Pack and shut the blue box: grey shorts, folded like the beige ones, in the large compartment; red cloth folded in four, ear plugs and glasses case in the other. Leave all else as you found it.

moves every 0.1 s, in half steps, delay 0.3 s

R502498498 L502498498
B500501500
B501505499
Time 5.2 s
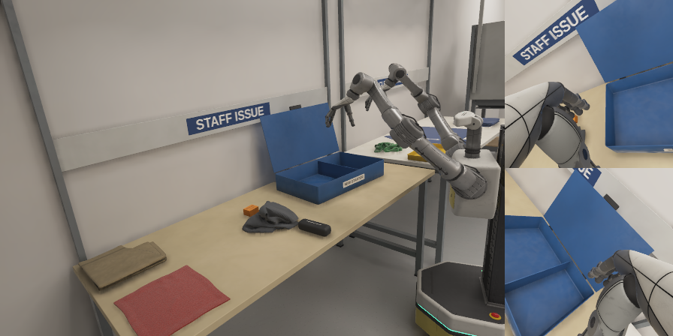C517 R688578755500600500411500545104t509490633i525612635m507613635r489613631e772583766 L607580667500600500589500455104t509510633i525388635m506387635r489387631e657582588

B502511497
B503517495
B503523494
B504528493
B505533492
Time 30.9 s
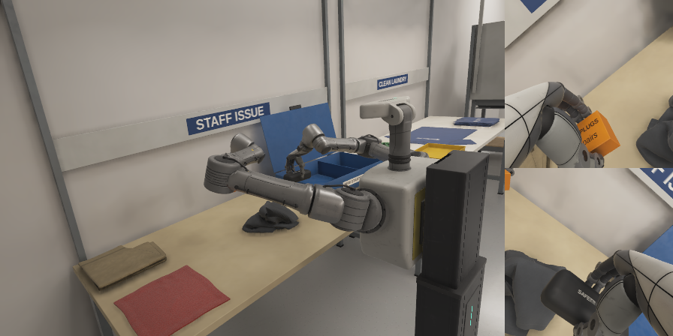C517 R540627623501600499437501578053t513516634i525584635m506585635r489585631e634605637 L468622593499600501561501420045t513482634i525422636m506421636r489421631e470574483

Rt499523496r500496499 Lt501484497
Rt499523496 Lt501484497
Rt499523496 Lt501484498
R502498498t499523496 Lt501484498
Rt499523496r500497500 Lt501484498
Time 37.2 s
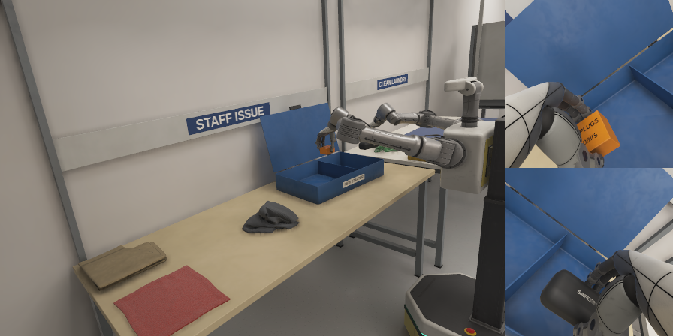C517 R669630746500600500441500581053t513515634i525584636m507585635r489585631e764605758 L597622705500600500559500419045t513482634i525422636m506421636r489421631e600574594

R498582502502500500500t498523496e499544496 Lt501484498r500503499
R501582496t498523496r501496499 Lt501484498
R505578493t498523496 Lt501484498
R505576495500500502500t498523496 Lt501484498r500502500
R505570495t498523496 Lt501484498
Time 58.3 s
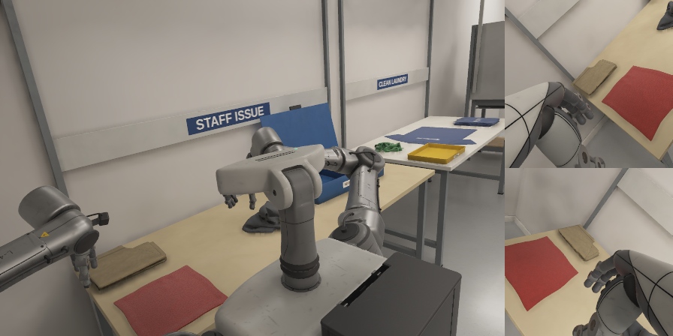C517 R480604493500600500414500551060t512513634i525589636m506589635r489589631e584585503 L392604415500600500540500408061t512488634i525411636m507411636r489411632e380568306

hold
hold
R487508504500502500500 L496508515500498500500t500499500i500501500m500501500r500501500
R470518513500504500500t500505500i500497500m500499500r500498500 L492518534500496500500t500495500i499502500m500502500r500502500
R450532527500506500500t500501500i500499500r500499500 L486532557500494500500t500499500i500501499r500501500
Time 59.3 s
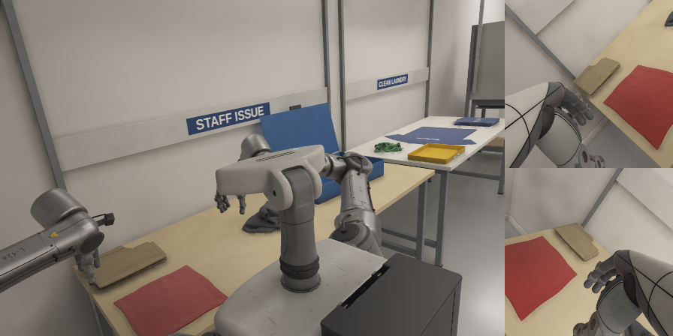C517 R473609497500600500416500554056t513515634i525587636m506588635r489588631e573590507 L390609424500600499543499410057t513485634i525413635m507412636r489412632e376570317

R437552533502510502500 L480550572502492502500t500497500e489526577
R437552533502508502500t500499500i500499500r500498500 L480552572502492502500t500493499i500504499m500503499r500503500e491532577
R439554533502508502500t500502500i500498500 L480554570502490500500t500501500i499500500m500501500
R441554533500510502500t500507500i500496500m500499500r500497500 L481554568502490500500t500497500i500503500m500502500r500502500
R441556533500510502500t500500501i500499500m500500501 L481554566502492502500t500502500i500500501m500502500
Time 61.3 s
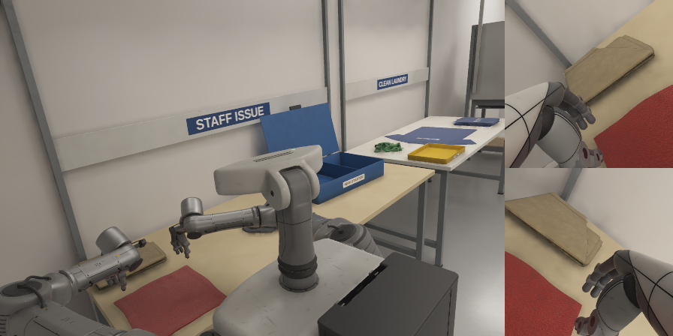C517 R415665530501600499434501575039t514523634i525578635m506579635r489579631e521623506 L369665490500600499566499425040t514477634i525421635m507422635r489420632e377602381

R500498498 L500498500
R500498498
L502498500
hold
hold
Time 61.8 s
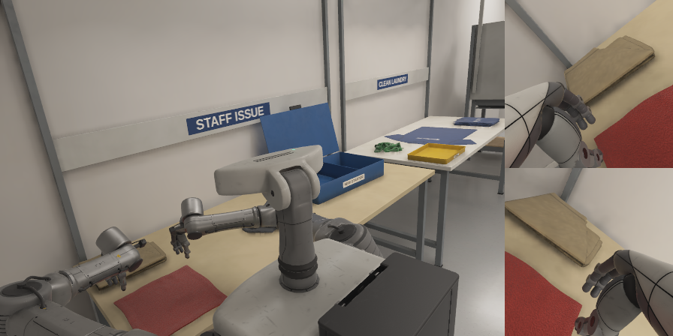C517 R415665530500600500434500575039t514523634i525578635m506579635r489579631e521623506 L369665490500600500566500425040t514477634i525421635m507422635r489420632e377602381

hold
R498514500 L500514498
R496532501 L498532500
R494550501 L494550503e504530513
R494558503 L494558501e506536513
R496554501 L496554501e506538513
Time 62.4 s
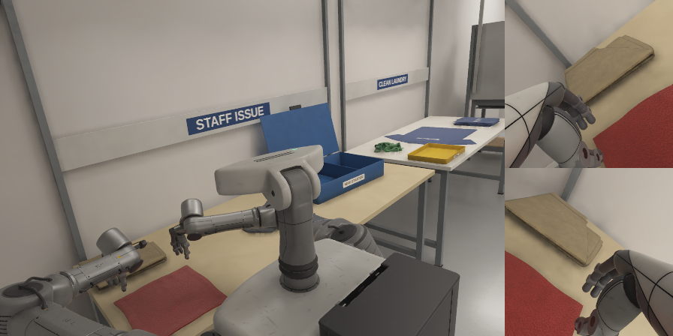C517 R414667530500600500434500575039t514523634i525578635m506579635r489579631e521623506 L369667490500600500566500425040t514477634i525421635m507422635r489420632e377603381

R500542500 L498542500e507530507
R502530498 L502530498
R502522498 L502522498
R502522498 L504520497
R500514500 L500512500
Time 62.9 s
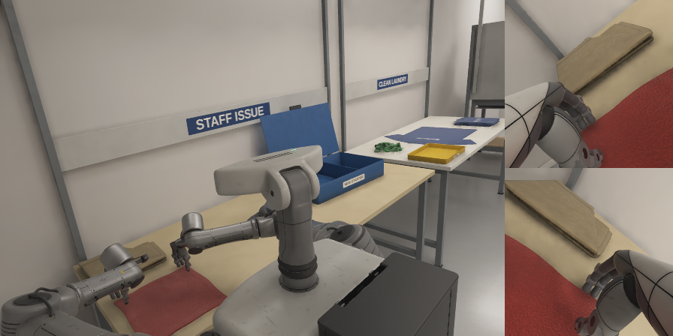C517 R413679531501600499434501575039t514523634i525578635m506579635r489579631e520631504 L367679491500600500566499425040t514477634i525421635m507422635r489420632e378610383

L500508498
R502506498
Ri500501500
Lm500499501
hold
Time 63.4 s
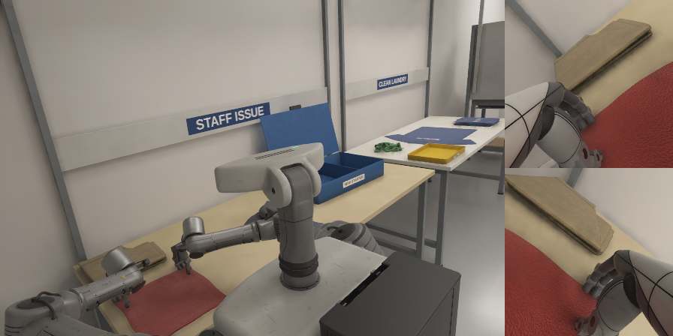C517 R413683531500600500434500575039t514523634i525578635m506579635r489579631e519632503 L368683491500600500566500425040t514477634i525421635m507422635r489420632e378613384

Rm500500501
Rt500502500i500500501m500499501r500498500 L502506498t500498500i500502500m500501500r500502500
R502506498t500504499i500499500r500496500 Lt500495500r500505500
R504506497t501513497i500494499m500497499r500494500 L503506495t501487498i500507499m500504499r500506500
R505506495t502521495i499489497m500494498 Lt502479495i499511498m500506499r500505500
R505506495t502521495i499489498 L503506493t502478494i499513497m500507498r500504500
R505504495t500514496i499491498m500495499r500498500 L505504493t501485495i499510498m500506499r500504500
R505502493t499508498i500494499m500496500r500496500 L505502493t499492498i500507499m500505500r500505500
R505502493t499505499i500494499m500496500r500496500 L505502493t499495499i500506499m500504500
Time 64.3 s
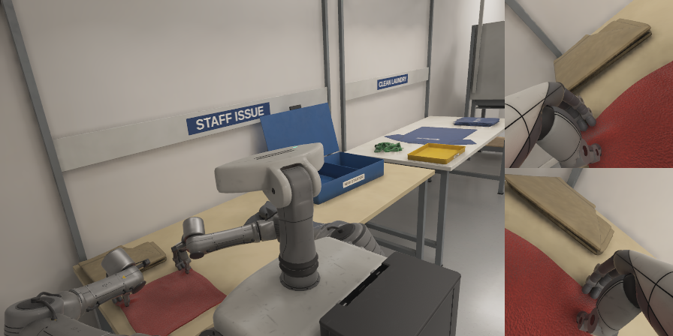C517 R413683531500600500434500575023t516534632i524572634m506575634r489574631e520633503 L368683491500600500566500425023t516466632i524428634m506426634r489426632e378613383

R505502495t499505499i500494499m500497500r500496500 L503502493t499495499i500506499m500505500r500504500
R505502495t499506498i499494499m500496500r500496500 L503502493t499494498i499507498m500505499r500504500
R505502495t499507498i499493499 L503502493t499494498
R505502495t499507498m500496500r500497500 L505502493t499493498i499508498m500504499r500503500
R505502495t500509497i500492498 Lt499492498
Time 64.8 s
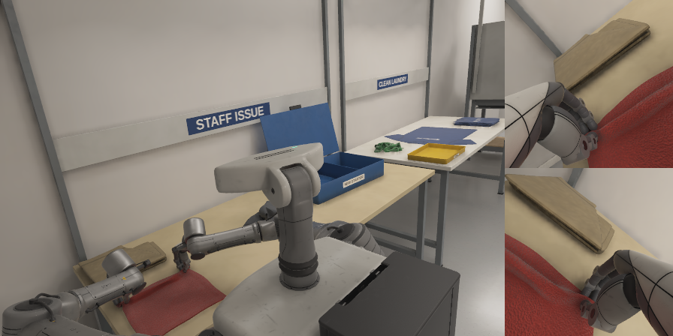C517 R414684530500600500434500575004t518547629i524565633m506568633r489569631e521633503 L368684490500600500566500425003t518454630i524435634m507433634r489433632e378613383

R505502495t500510496m500496499r500497500 L505502495t500492497i499509497m500504499
R505502495t500510496i499491497m500495499 L505502493t500491497m500505499r500502500
R505502495t500510496 Lt500491497i499510497
R507502495t500510496r500499500 L503504493t500491497
Rt500511496i499491497r500499500 L505504493t500490496m499506498r500501500
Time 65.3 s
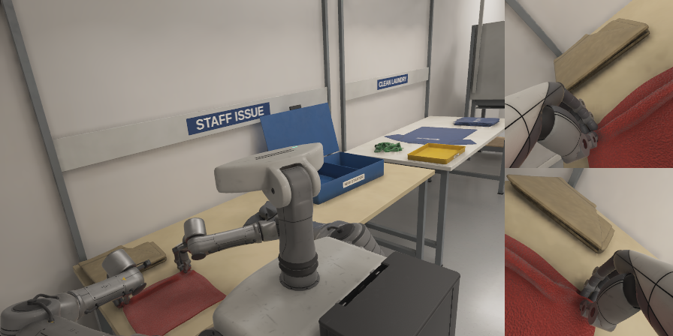C517 R414683529500600500434500575002t518547630i524564634m506566634r489565631e521633503 L369683489500600500566500425002t518453630i524436634m507435634r489437632e377613382

R506502497t500511496m500496499 Lt500490496i499511496r500502500
R505502495t500511496i499490497r500499500 L503504493t500489495
Rt500511496 L503502493t500489495
Rt500511496m500495499r500499500 Lt500489495
R504504497t500512495i499489496m500495498 Lt500489496
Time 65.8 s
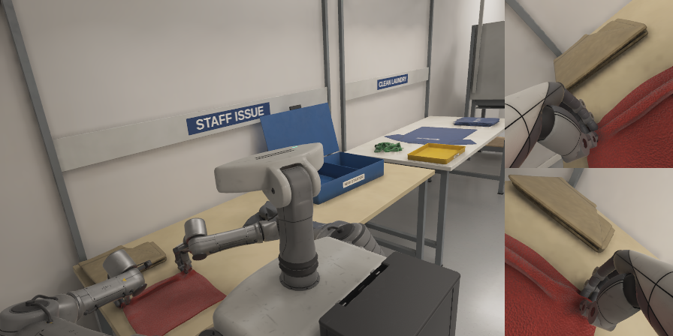C517 R415683528500600500434500575001t518547631i524564634m506565634r489562631e522633503 L370683489500600500566500425000t518453631i524436635m506436634r489439632e377613381

Rt500512495m500494498r500498500 Lt500489496
Rt500512495 Lt500489495m500506498
Rt500512495 L501504496t500489495
Rt500513495 Lt500489495
R504500497500500500500t500513495 L501500496500500500500t500489495
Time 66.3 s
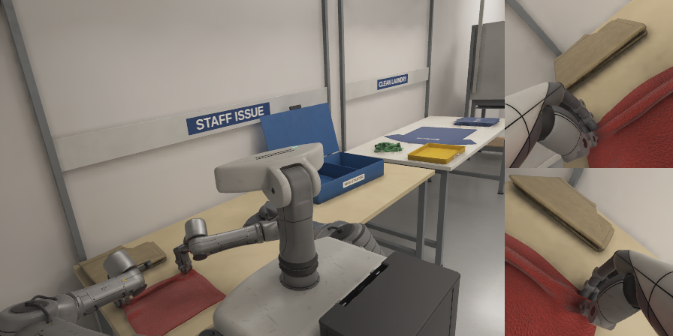C517 R416683528500600500434500575001t518547631i525564634m507564634r489560631e522634503 L370683488500600500566500425000t518453631i525436635m506436634r489440632e377613381

R505492495502500502500t500513495 L505492493502500502500t500489495
R508480490t501513495i498488496 L508480488t500489496
R514466485505500503500t501513495 L512466486505500503500t500489495e492484491
R515458481507500505500t501513495e516488509 L515460483507500505500t500488496m500506498e491480485
R517462481507500505500t501513494m499494498e520484509 L517462479507500505500t500488496
R517462479507500507500t501514494r499499500 L517462479507500507500t500488495i499511496
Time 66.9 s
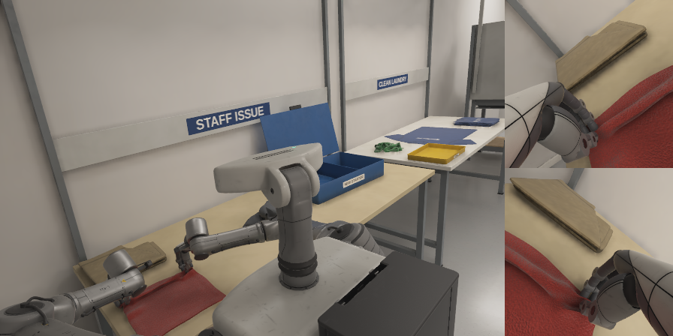C517 R416682527499600501434499575001t518547631i525564635m507564635r489560631e524633504 L371682487499600501566502425000t518453631i525437634m506436635r489441632e376613379

R520468476507500507500t501514494 L520468476507500507500t500488495m500507497r500501500
R522468476507500507500t501514495r500499500 L522468474508500509500t500488495i498512496
R524470474510500508500t501514494 L524470472510500508500t500488495
R525474469510500508500t501514494m500494497 L525474471510500508500t500488495m500508497
R527480469510500508500t501514494i499487495 L525480471510500508500t500487495
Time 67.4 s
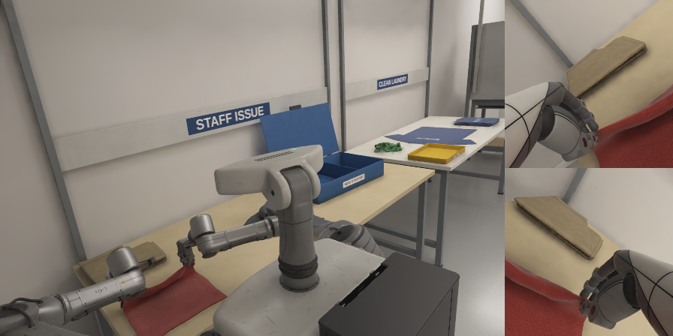C517 R421671522493599509435488575001t518547632i524564635m506563635r488559631e530631506 L375671482492599509565512425000t518452631i525437635m506436635r489441632e373608373

R527486469510500508500t501514494 L527486469510500508500t501487495i499512496r499501500
R527492469510500508500t501514494 L529492467509500507500t501487495e493506483
R529494467509500507500t501514494i498487496 L529494467510500508500t501487495m499508497e495504485
R528494465509500507500t501514494 L528494465510500508500t501487494i498513495r500501500
R527496467509500507500t501514494 L529496467507500507500t501486494
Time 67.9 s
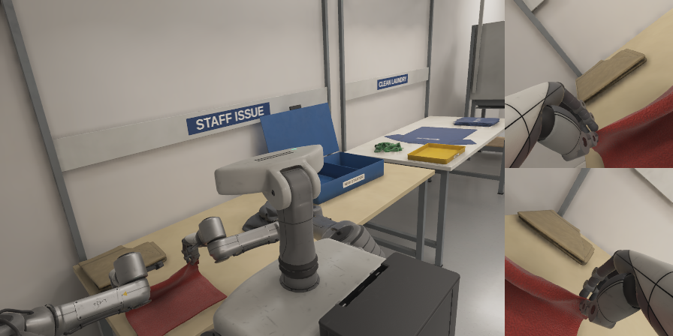C517 R427666515484597518436476573000t518547632i525564635m506563635r489559631e538633507 L382666475484597518564524427000t518453631i525437635m507437636r489442632e371609366

R522498474507500507500t501515494i498487495m500493498r500499500 L524500474505500505500t501486494
R515500483t501515494 L515500483505500503500t501486494
R508500490502500502500t501515493 L507500493502500502500t501486494
Rt501516493i498486495r500499500 Lt501486494
Rt501516493m500493497 Lt501486494
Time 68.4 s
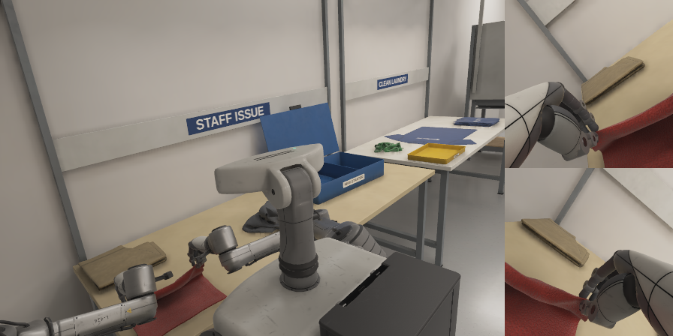C517 R434665507478594525438466571000t518547632i525563635m506563635r489558631e544637507 L388665467478594525562534429000t518453632i525437635m506437636r488443632e369611361

R500498500t501516494 Lt501486494
Rt501516493 Lt501486494
Rt501516493 Lt501486494
Rt501517493m499493497r500499500 Lt501486494
Rt501517493 Lt501486494
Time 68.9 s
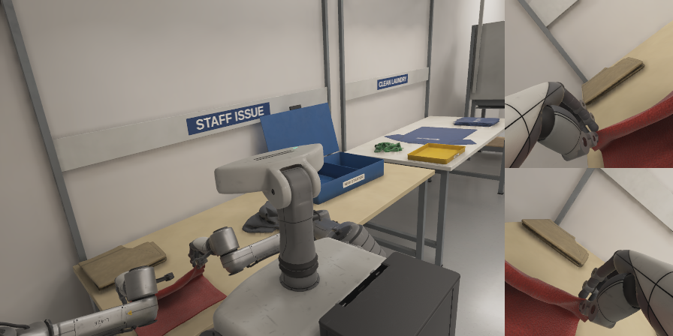C517 R434665507477594526438466571000t518546632i526562635m507562635r489557631e545637506 L389665467478594526562534429000t518453632i525437635m506437636r488443632e369611361

R502498498t501516493 Lt501486494
R507500493502500502500t501517493e502498502 L505500491502500502500t501486494
R512502486505500503500t501517493 L511504484505500505500t501486494
R518506475507500507500t501517493 L518508475507500507500t501486494
R523510468510500508500t501517493 L525510469510500508500t501486494
R527516467512500510500t501517493i497486495 L527514467512500510500t501486494e501528492
R527518467512500510500t501516493 L527516469512500510500t501486494
R525520467512500510500t501517493m500492497 L525520469510500510500t501486494
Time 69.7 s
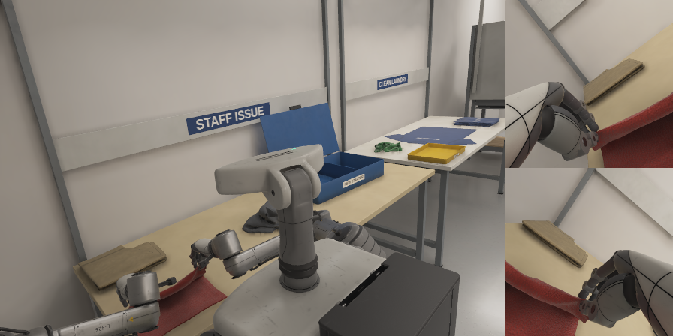C517 R436666504475592529439462570000t518547632i526563636m506562636r489556631e546639506 L391666464475592529561538430000t518453632i525437635m506437636r488443632e369614359

R523520470510500508500t501517493 L524522472510500510500t501486494
R524524472510500508500t501517493e516526489 L524524472512500508500t501486494
R522526474510500508500t501517492r500499500 L524526474510500508500t501486494
R522528476512500508500t501517492i497485494 L522530476510500508500t501486494e508536501
R520530476510500508500t501517492 L520530476510500508500t501486494
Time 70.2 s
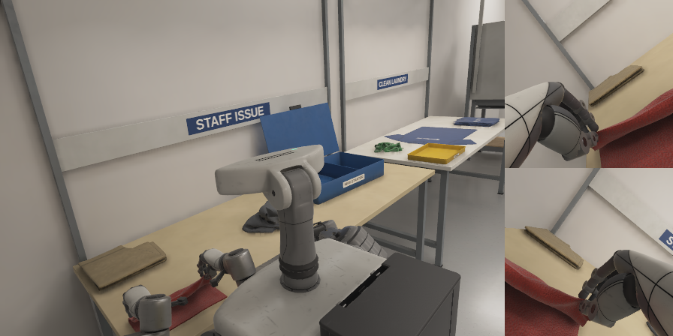C517 R442670497467586538443450565000t518547633i526563636m507562636r489556631e551648503 L397670457466586538557551435000t518452631i525437635m506437636r488443632e369623357

R517528481507500507500t501517493 L517528481507500507500t501486494
R512522486507500505500t501517493 L514522485505500505500t501486494
R508512490t501517493 L508512490t501486494
Rt501517493 L503504495502500502500t501486494
Rt501517492 Lt501486494
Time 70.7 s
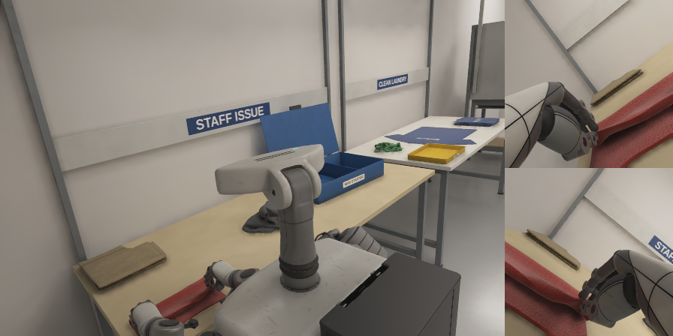C517 R447677491460580545448440560000t518547632i526563636m507562636r489555631e556655499 L402677451460580545553560440000t518452631i525437635m506438636r488443632e371632356

Rt501517492 Lt501486494
Rt501517493 Lt500488495
R500498500498500498500t501513495i497488496m499493497r500501500 L502496498498500498500t500490496i499511496
R500498500495500497500t500503499i498493498m500497498r500504500 L502496498495500497500t500491496m500506497
R502496498495500495500t498492501i499501499m500503499r500508500 L502496498493500495500t500494498i499509497m500504498r500499500
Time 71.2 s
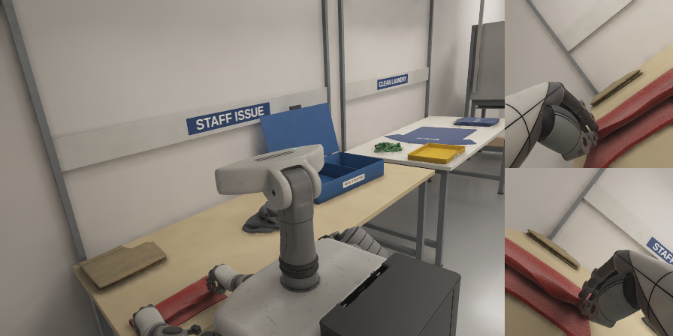C517 R448679490460579547448438559000t518547632i526563636m507562636r489555631e557657498 L403679450459578547552562441000t518452631i525437635m506438636r488443632e372635356

R502496498493500493500t499494501i500499499m500500499r500505500 L502496498493500493500t499501501i499504499m500500499r500496500
R502494498491500493500t498491501i500503499m500503500r500506500 L502494498492500491500t498511502i499497500m500493501r500492499
R502494498490500492500t499495501i500502500m500501500 L502494498490500492500t498509503i500499500m500496502r500495500e494480501
R502496498493500493500t499494500i500505500m500505500r500506500 L502496498491500493500t498511502i500495500m500495501r500494500
R502496498495500495500t499493500i500507500m500507500r500508500 L502496500493500495500t499509500i500493500m500494500r500493500
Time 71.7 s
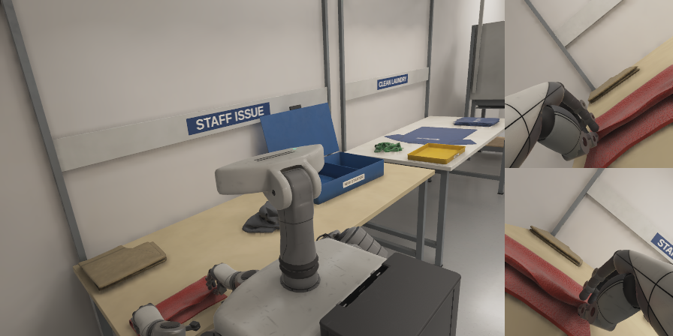C517 R448679490463583542446444562006t517540634i525562635m506563635r489562631e556656499 L403679450463583543554556438000t518454632i525438635m506440634r488441632e371633355

Ri500507500m500507500 Lt499508500i500492500m500492500r500492500
R502498498498500498500
L502498498i500498500
R502498498
Rt500499500i500501500m500501500r500501500
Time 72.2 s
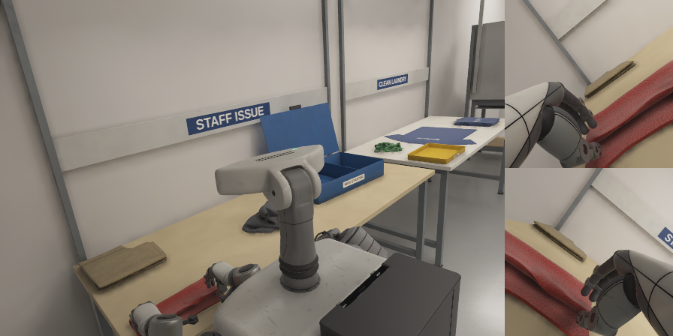C517 R449679490467587538443450565024t515531634i525571635m507571635r489571631e555654500 L403679450467587537557550435024t515469634i525429635m506430635r488429631e371630356

R498494500497498496500 L498494502495502497500i500499500m500499500r500499500
R494490503493496493500t500498500i500501500m500502500r500502500e492474514 L497488505490504492500
R491482506485494486500t500498500i500502500r500502500 L495482509485506486500t500502500i500498500m500498500r500497500
R487478508481492481500 L494480513479508483500t500501500i500499500m501500500r500499500
R483476507478492479500t500497500i500503500m500503500r500503500 L495478517477508482500t499503500i500497500m500497500r500497500e493438509
R481482507476492478500t500498500i500501500m500502500r500502500 L495482519474508480500t500501500i500499500m500499500r501500500
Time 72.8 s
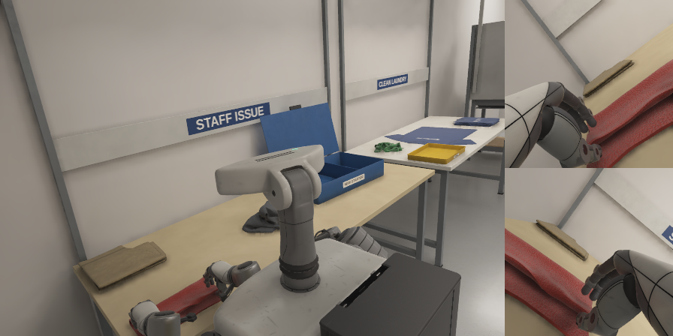C517 R448678490469588536441452566027t515529634i525572635m507572635r489573631e554652501 L403678450469588536557548433027t515471634i525428635m506428635r488428631e370628355

R479486508476492478500t500497500i500502500m500503500r500502500 L498486523474510480500t500503500i500497500m500497500r500497500
R477490506478490477500 L498490525475510482500t500501500i500500501m500500499r500499500
R472494505480490477500t500498500i500502500r500502500 L499492529475510484500t500503500i500497500m500497500r500497500
R468496503480488477500m500501500 L501496532475510484500t500501500i500500499m500499500r500500499
R470496503480488477500t500498500i500502500m500501500r500502500 L501496532475510484500t500503500i500498500m500497501r500498500
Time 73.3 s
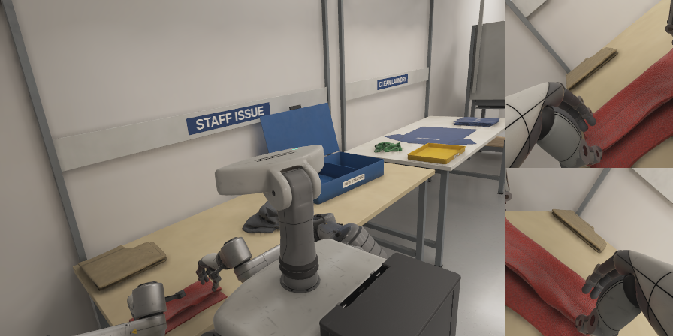C517 R444675491484597516430477568033t515526634i525575635m507576635r489576631e549640506 L402675454486597518558523422032t515473634i525425635m506425635r489425631e368614357

R474496502480490479500e456462505 L502496526475510484500i500498500m500498500e511460541
R484498501485492484500e470472503 L501498516482508487500
R494504499492496491500 L501502506490506492500
R500514500497498496500 L500514500495502497500
R500522500 L500524498
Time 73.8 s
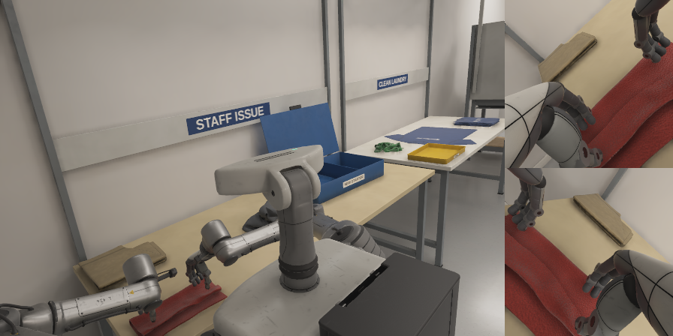C517 R437674492507600495421508561039t514523634i525578635m507578635r489579631e538630508 L403674462504600493551492414039t514477634i525422635m507422636r489422631e371603366

R500524500 L500526498
R502522498 L502520500
R502512498 L502510500
L502504498
hold
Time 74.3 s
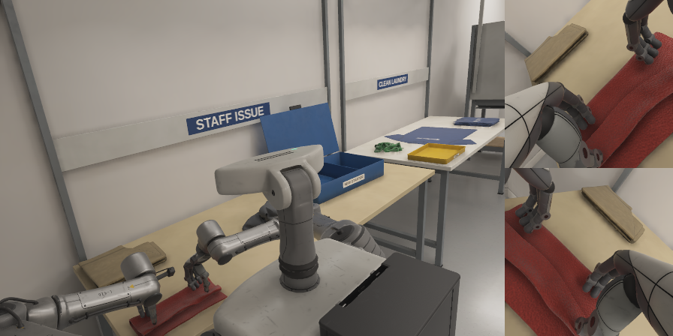C517 R436678492511599492421514559039t514523634i525579635m507578635r489579631e536631508 L403679462507599487548485414040t514477634i525421635m507421635r489421631e371604368

hold
R505500495 L505498495
R508500490 L508498490
R512498486 L512498486
R513498483 L513498483
